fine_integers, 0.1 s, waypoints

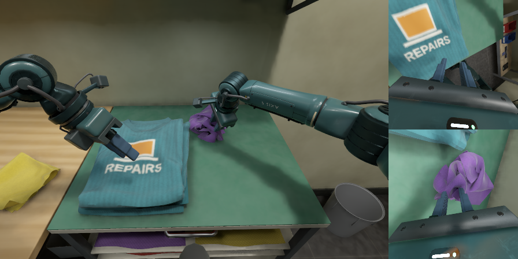R 646 -75 862, 40 13 -91, 86 30 42, 28. L 400 147 976, 8 -47 -88, -52 -77 37, 32. Base. Head 0 40. Camera 114 0 1283, 77 0 -64, 0 -100 0
64640,-7460,86203,16467,23167,5063,2760,40022,14738,97641,25840,-6904,2885,3187,0,0,0,7,6976

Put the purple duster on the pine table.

64743,-7480,86229,16780,23615,4242,2760,40069,14729,97689,25947,-6877,2846,3187,23,-51,0,-5,6961
